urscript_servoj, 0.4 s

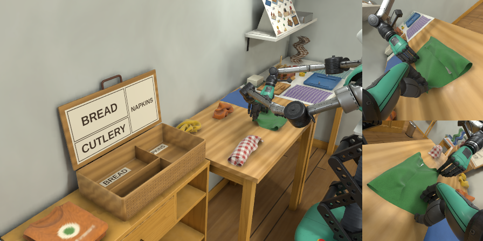R joints 74 22 -79 42 112 -73 -91, 580 -122 815, 2 0 -100, -17 99 0, 43, tips 15 17 125, 21 76 125, 4 73 125, -13 74 121, -28 76 109. L joints 59 19 -47 59 80 -77 -67, 568 66 844, 0 -1 -100, -1 100 -1, 0, tips 15 -37 126, 20 -49 125, 4 -47 125, -13 -47 122, -27 -49 109. Torso joints 272. Base. Camera -127 1665 1712, 53 -71 -46, -80 -60 0
servoj([1.2832, 0.3819, -1.3702, 0.7288, 1.9602, -1.2723, -1.5837]) # right
rq_move(142) # right
set_thumb([0.015, 0.017, 0.125]) # right
set_index([0.021, 0.076, 0.125]) # right
set_middle([0.004, 0.073, 0.125]) # right
set_ring([-0.013, 0.074, 0.121]) # right
set_little([-0.028, 0.076, 0.109]) # right
servoj([1.0249, 0.3283, -0.8187, 1.0331, 1.4011, -1.3463, -1.1716]) # left
rq_move(255) # left
set_thumb([0.015, -0.037, 0.126]) # left
set_index([0.020, -0.049, 0.125]) # left
set_middle([0.004, -0.047, 0.125]) # left
set_ring([-0.013, -0.047, 0.122]) # left
set_little([-0.027, -0.049, 0.109]) # left
set_torso([0.272])
set_base([0.000, 0.000, 0.0000])

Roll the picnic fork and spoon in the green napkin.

servoj([1.2800, 0.3802, -1.3704, 0.7131, 1.9568, -1.2758, -1.5958]) # right
rq_move(178) # right
set_thumb([0.015, 0.023, 0.125]) # right
set_index([0.021, 0.070, 0.125]) # right
set_middle([0.004, 0.066, 0.125]) # right
set_ring([-0.013, 0.065, 0.121]) # right
set_little([-0.028, 0.069, 0.109]) # right
servoj([1.0276, 0.3255, -0.8189, 1.0269, 1.4009, -1.3469, -1.1736]) # left
rq_move(254) # left
set_thumb([0.018, -0.064, 0.115]) # left
set_index([0.019, -0.036, 0.120]) # left
set_middle([0.005, -0.041, 0.122]) # left
set_ring([-0.013, -0.048, 0.122]) # left
set_little([-0.028, -0.050, 0.109]) # left
set_base([0.000, 0.000, -0.0001])
